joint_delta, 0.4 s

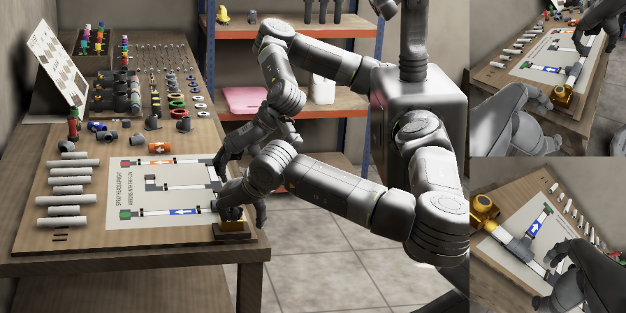R joints 115 10 -101 113 67 -84 91, 425 49 938, 3 -15 -99, 97 22 0, 57, tips 15 10 125, 24 83 126, 6 83 125, -10 40 66, -21 39 60. L joints 69 85 -56 117 109 -60 3, 398 289 946, -18 -30 -94, -85 53 0, 42, tips 15 -18 124, 23 -76 126, 7 -75 125, -10 -40 66, -21 -39 60. Torso joints 226. Base. Camera 383 1461 1571, 3 -92 -38, -100 -5 2

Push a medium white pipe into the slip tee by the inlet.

R500503500501499501500499t499499500i500500500m500500500r500500500l500500500 L501498500501498499503501t500500500i500500500m500500500r500500500l501501500 B509431577
